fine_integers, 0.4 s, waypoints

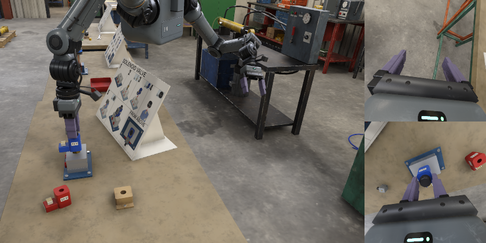R 39 -625 138, 0 0 -100, 51 -86 0, 36. L 487 79 129, 39 -57 -73, -68 -71 19, 94. Base. Camera 688 -1261 619, -34 82 -45, 91 41 5
3857,-62498,13811,-30293,-8267,58,3577,48714,7905,12902,24247,-8631,8270,9400,0,0,0

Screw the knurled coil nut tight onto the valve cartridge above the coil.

3845,-62484,13793,-30326,-8145,60,0,48723,7909,12908,24248,-8627,8267,9400,-4,-2,-2
